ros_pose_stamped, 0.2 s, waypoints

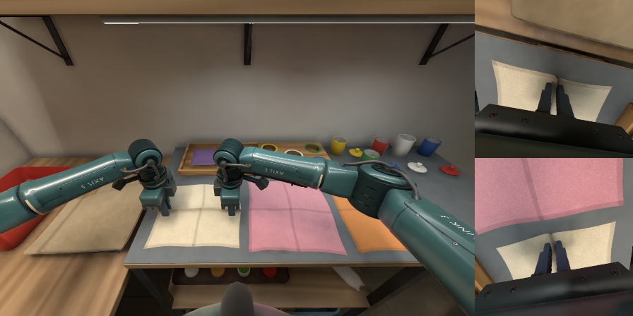R 461 16 13, 0 -1 -100, -100 1 0, 10. L 460 215 13, 0 0 -100, 100 0 0, 11. Base. Head 0 38. Camera 114 0 481, 79 0 -61, 0 -100 0
right_pose: {position: {x: 0.4615, y: 0.0160, z: 0.0132}, orientation: {x: 0.704, y: -0.710, z: 0.004, w: 0.002}}
right_gripper: {position: 0.0096}
left_pose: {position: {x: 0.4601, y: 0.2153, z: 0.0132}, orientation: {x: -0.706, y: -0.708, z: -0.001, w: 0.001}}
left_gripper: {position: 0.0105}
base: {forward: 0.0000, left: 0.0000, turn_left: 0.000}
head: {pan: -0.001, tilt: 0.662}

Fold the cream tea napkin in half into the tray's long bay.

right_pose: {position: {x: 0.4627, y: 0.0152, z: 0.0082}, orientation: {x: 0.704, y: -0.710, z: 0.006, w: 0.004}}
right_gripper: {position: 0.0093}
left_pose: {position: {x: 0.4593, y: 0.2154, z: 0.0072}, orientation: {x: -0.706, y: -0.708, z: 0.001, w: 0.005}}
left_gripper: {position: 0.0094}
base: {forward: 0.0000, left: -0.0002, turn_left: 0.000}
